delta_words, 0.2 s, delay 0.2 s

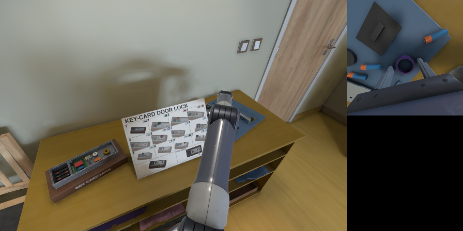R 270 705 732, 0 100 0, 2 0 -100, 67. Base. Camera 734, 0 64 77, 100 0 0

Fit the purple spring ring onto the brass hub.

R down 7 B500500500
